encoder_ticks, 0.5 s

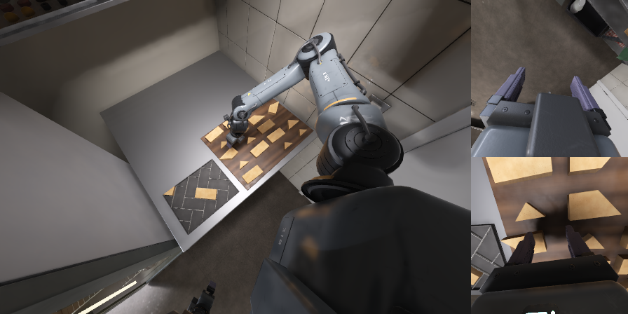R joints 76 72 -118 106 -44 -21 -45, 376 -427 69, 15 -5 -99, -30 -95 0, 63. L joints -46 1 -3 130 16 -83 -13, 170 250 37, 0 0 -100, 0 -100 0, 94. Torso joints 613. Base. Head -64 67. Camera 185 -52 842, 17 -35 -92, -90 -43 0
2917,2869,703,3254,1544,1807,1540,63,1522,2056,2010,3522,2228,1103,1902,94,613,0,0,2048,1317,2811

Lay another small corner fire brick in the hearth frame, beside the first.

2911,2970,695,3110,1621,1882,1536,63,1522,2058,2008,3522,2228,1103,1904,94,613,0,0,2048,1318,2811
